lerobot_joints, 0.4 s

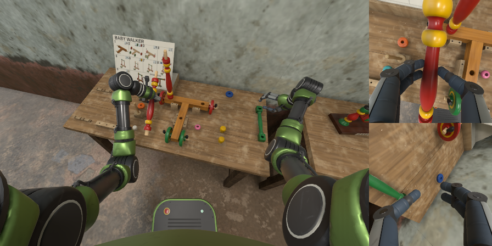R joints 33 38 67 7 -103 -77, 671 -463 163, 51 52 -68, 48 49 73, 37, tips 0 -27 145, 12 26 147, -12 27 146. L joints 4 23 101 44 -104 87, 653 178 213, 42 -3 -91, -14 -99 -3, 22, tips 0 20 144, 12 -18 146, -12 -20 146. Torso joints 589. Base. Head 0 57. Camera 105 -1 841, 54 0 -84, 0 -100 0
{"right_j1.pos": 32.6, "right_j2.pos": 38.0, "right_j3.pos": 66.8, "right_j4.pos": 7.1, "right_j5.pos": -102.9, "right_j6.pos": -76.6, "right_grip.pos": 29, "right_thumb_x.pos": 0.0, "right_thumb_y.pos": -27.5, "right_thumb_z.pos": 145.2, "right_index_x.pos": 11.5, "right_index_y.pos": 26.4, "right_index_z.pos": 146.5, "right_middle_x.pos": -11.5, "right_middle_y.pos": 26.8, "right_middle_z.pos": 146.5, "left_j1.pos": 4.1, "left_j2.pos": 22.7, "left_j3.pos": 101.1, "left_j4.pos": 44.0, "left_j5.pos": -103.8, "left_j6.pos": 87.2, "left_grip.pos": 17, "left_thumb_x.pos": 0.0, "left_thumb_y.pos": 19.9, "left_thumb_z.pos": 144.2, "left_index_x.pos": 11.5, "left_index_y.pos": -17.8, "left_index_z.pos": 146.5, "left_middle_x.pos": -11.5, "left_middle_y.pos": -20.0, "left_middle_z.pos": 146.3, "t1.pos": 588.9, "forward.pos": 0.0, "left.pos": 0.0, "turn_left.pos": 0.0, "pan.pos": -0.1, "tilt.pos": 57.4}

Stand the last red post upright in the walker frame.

{"right_j1.pos": 29.7, "right_j2.pos": 37.8, "right_j3.pos": 65.1, "right_j4.pos": -6.7, "right_j5.pos": -99.5, "right_j6.pos": -85.0, "right_grip.pos": 29, "right_thumb_x.pos": 0.0, "right_thumb_y.pos": -27.6, "right_thumb_z.pos": 145.4, "right_index_x.pos": 11.5, "right_index_y.pos": 26.2, "right_index_z.pos": 146.7, "right_middle_x.pos": -11.5, "right_middle_y.pos": 25.8, "right_middle_z.pos": 146.5, "left_j1.pos": 0.3, "left_j2.pos": 14.7, "left_j3.pos": 117.3, "left_j4.pos": 44.5, "left_j5.pos": -96.5, "left_j6.pos": 88.4, "left_grip.pos": 6, "left_thumb_x.pos": 0.0, "left_thumb_y.pos": -7.1, "left_thumb_z.pos": 133.2, "left_index_x.pos": 11.5, "left_index_y.pos": 8.2, "left_index_z.pos": 134.5, "left_middle_x.pos": -11.5, "left_middle_y.pos": 5.8, "left_middle_z.pos": 134.9, "t1.pos": 589.0, "forward.pos": 0.1, "left.pos": 0.1, "turn_left.pos": 0.0, "pan.pos": 0.0, "tilt.pos": 57.4}
